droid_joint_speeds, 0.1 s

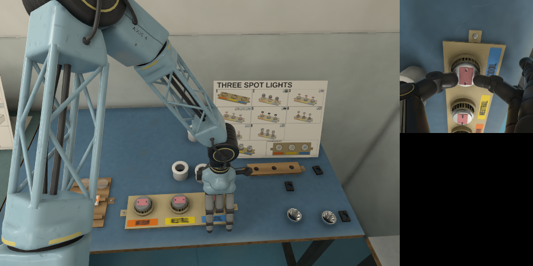R joints 3 45 -39 126 62 31 88, 467 -303 45, 0 0 -100, -100 0 0, 25, tips 0 -26 157, 30 100 173, 0 22 160, -30 100 174. Torso joints 541. Base. Camera -16 -194 873, 69 -7 -72, -8 -100 2

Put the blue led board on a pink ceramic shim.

[-0.08, -0.08, -0.10, 0.02, -0.11, 0.06, 0.09, 0.83, 0.000, 0.000, 0.000, 0.000, 0.000, 0.000, 0.000, 0.010, 0.000, 0.000, 0.000, 0.000, 0.001, 0.000, 0.000, 0.00]
